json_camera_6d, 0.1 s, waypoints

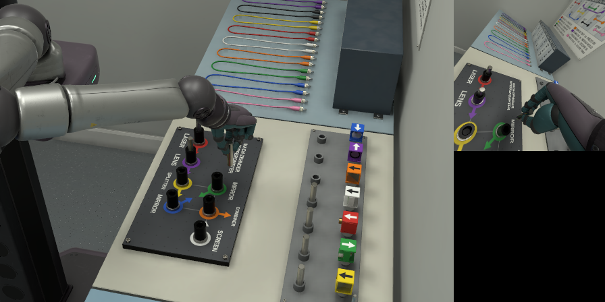R 6 -10 1256, 3 74 67, 60 -55 58, 3, tips 15 35 124, 23 51 126, 6 55 126, -10 42 56, -22 42 51. Base. Camera 915, 0 -77 -64
{"arm": {"position": [0.006, -0.010, 1.256], "rotation": [-0.799, -0.382, 0.464, 0.600, -0.550, 0.581], "gripper": 0.003, "thumb": [0.015, 0.035, 0.124], "index": [0.023, 0.051, 0.126], "middle": [0.006, 0.055, 0.126], "ring": [-0.010, 0.042, 0.056], "little": [-0.022, 0.042, 0.051]}, "base": [0.000, 0.000, 0.000]}

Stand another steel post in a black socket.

{"arm": {"position": [-0.071, -0.017, 1.252], "rotation": [-0.879, -0.309, 0.363, 0.476, -0.600, 0.643], "gripper": 0.000, "thumb": [0.016, 0.046, 0.121], "index": [0.023, 0.047, 0.124], "middle": [0.006, 0.049, 0.123], "ring": [-0.010, 0.042, 0.056], "little": [-0.021, 0.042, 0.051]}, "base": [0.000, 0.000, 0.000]}
